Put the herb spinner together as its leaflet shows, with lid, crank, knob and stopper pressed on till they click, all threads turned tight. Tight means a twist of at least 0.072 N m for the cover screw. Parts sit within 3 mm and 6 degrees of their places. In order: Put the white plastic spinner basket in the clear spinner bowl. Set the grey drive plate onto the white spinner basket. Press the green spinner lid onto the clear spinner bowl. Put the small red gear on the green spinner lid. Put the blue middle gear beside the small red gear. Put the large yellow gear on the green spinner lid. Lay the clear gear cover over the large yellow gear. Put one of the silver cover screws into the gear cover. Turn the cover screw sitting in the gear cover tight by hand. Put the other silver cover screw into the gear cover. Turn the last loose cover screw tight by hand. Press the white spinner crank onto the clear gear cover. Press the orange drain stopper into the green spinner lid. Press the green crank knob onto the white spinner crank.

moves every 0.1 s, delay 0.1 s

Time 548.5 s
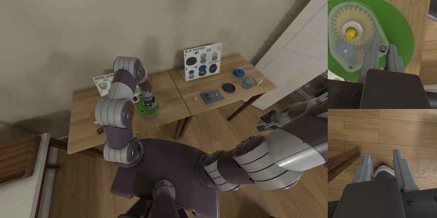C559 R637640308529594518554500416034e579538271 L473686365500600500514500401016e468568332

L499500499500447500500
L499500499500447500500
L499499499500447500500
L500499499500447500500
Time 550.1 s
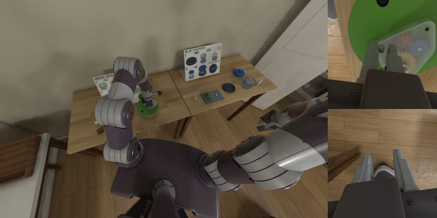C559 R637640308529594518554500416034e579538271 L473686365500600501472499596016e468568332

L499499499500447500500
L499499499500447500500
L499499499500459500500
L500499499501480500500
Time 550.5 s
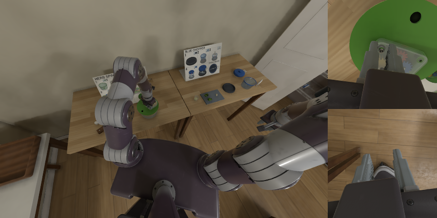C559 R637640308529594518554500416034e579538271 L473686365500600500412500548016e468568332

hold
hold
L499499499500501500484
hold
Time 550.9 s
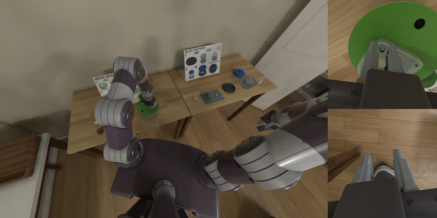C559 R637640308529594518554500416034e579538271 L473686365500600501408500538016e468568332

hold
L499500500
L499500500500512500500
L499500500500534500500
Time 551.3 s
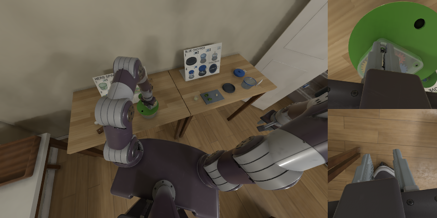C559 R637640308529594518554500416034e579538271 L473686365500600501409500541008e468568332

L499500500500549500500
L499500500500553500500
L499500500500554500500
L499500500500553500500
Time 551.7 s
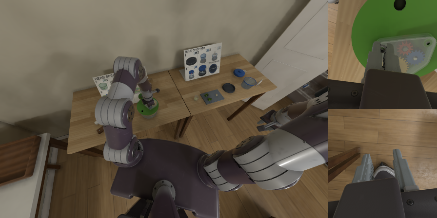C559 R637640308529594518554500416034e579538271 L473686365500600501460499592008e468568332

L499500500500553499500
L499500500500553499500
L499500500500553500500
L499500500500554500500
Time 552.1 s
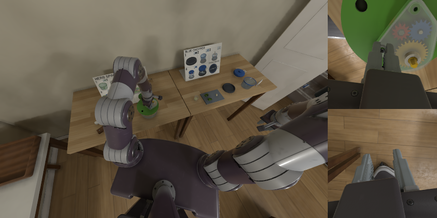C559 R637640308529594518554500416034e579538271 L473686365500600501539499592008e468568332

L499500500500554500500
L499500500500553500500
L499500500500553500500
L499500500500554500500
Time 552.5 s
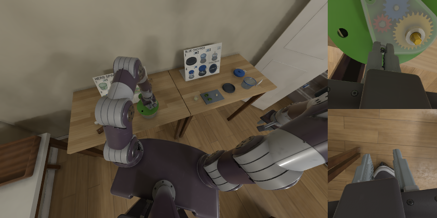C559 R637640308529594518554500416034e579538271 L473686365500600500594500534008e468568332

L499500500501553500500
L499500500501554500500
L499500500500554500500
L499500500500553500500
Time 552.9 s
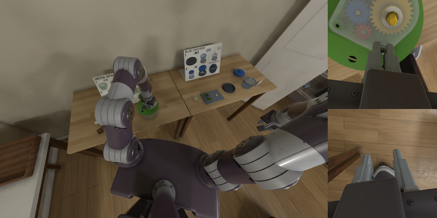C559 R637640308529594518554500416034e579538271 L473686365500600501588500453008e468568332

L499500500500553500500
L499500500500553500500
L499500500500553500500
L499500500500554500500
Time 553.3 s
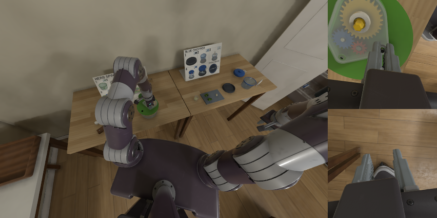C559 R637640308529594518554500416034e579538271 L473686365500600500527500404008e468568332

L499500500500554499500
L499500500500553499500
L499500500501553500500
L499500500501553500500
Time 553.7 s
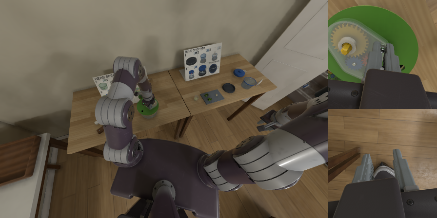C559 R637640308529594518554500416034e579538271 L473686365500600500447500415008e467568332

L499500500501553500500
L499500500501553500500
L499500500500541499500
L499500500500520499500
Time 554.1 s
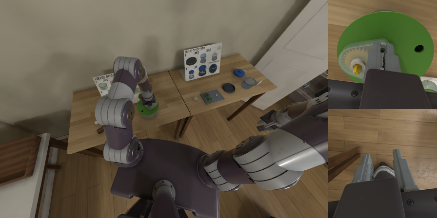C559 R637640308529594518554500416034e579538271 L473686365500600500402500478008e468568332

hold
hold
L499500500501499500510
L499500500501499500508
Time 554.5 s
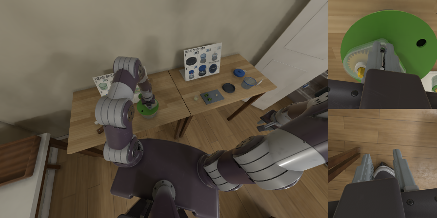C559 R637640308529594518554500416034e579538271 L473686365500600500401500488008e467568332

hold
hold
L499499498500496500500
L499499498500477500500
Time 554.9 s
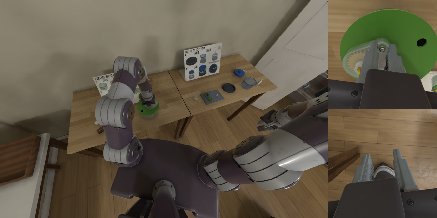C559 R637640308529594518554500416034e579538271 L473686365500600501401500487016e468568332

L499500499500457500500
L500500499500448500500
L500499499500447500500
L499499499500447500500
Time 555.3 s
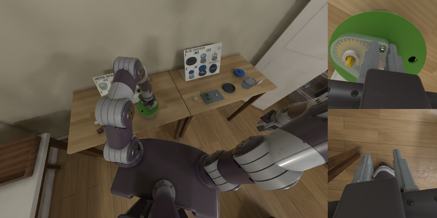C559 R637640308529594518554500416034e579538271 L473686365500600501429501430016e468568332

L499499499500446500500
L499499499500446500500
L499499500500447500500
L499500500500447500500
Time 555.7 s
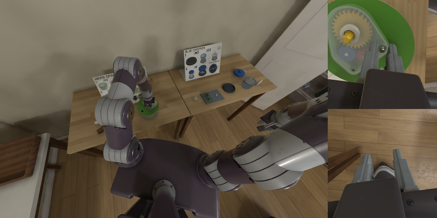C559 R637640308529594518554500416034e579538271 L473686365500600501503501400016e468568332

L500500499500446500500
L500499499500447500500
L499499499500447500500
L499499499500446500500
